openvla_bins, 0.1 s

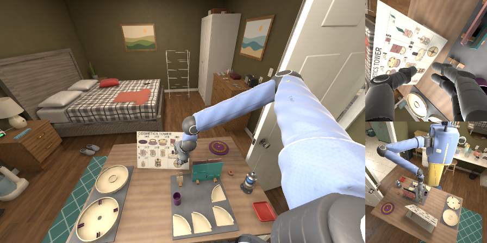R -27 220 862, -21 43 88, 40 86 -32, 35, tips 0 -34 177, 15 23 178, -15 23 178. Head -26 34. Camera 914, -2 -83 -56

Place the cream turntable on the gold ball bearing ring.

110 136 118 128 119 119 38 128 127 128 128 128 128 128 128 128 128 128
